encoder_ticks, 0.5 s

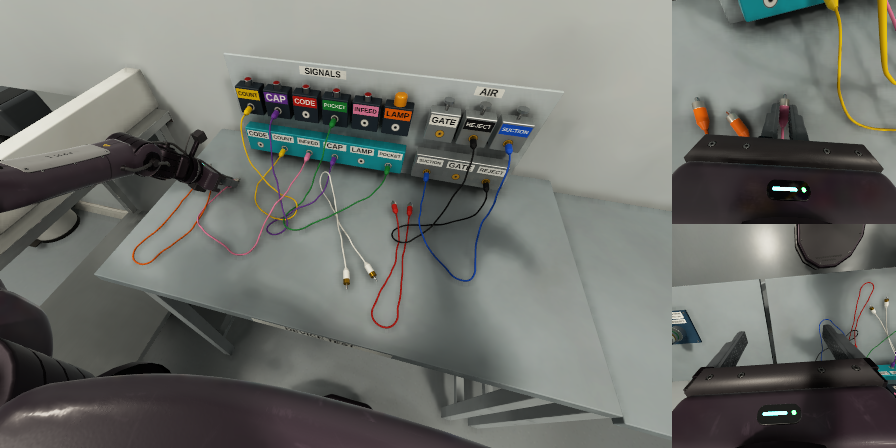R joints 11 146 5 111 -84 58 111, 344 -382 381, 0 0 -100, 0 100 0, 110. L joints 87 67 -116 69 -22 21 -100, 632 462 18, 58 -28 -76, -43 -90 0, 13. Torso joints 739. Base. Head 14 52. Camera 127 19 583, 60 15 -79, 24 -97 0
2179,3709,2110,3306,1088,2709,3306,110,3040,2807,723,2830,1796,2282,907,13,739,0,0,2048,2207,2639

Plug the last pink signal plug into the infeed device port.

2179,3709,2110,3306,1088,2709,3305,110,3188,2931,767,2971,1611,2218,893,0,739,0,0,2048,2206,2639
